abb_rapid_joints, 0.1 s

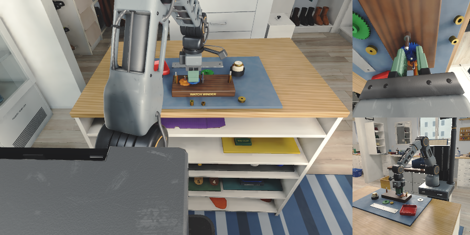R joints 16 23 107 0 50 -106, 479 -120 66, 0 0 -100, -100 -1 0, 22. Torso joints 457. Base. Camera -208 -115 503, 73 7 -68, 5 -100 -5
MoveAbsJ [16.0,22.8,107.0,-0.1,50.3,-106.3], vmax, fine, tool0;
g_MoveTo 22.4;
Set_torso [456.5];
Set_base [0.0,0.0,0.0];

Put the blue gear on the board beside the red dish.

g_MoveTo 0.0;
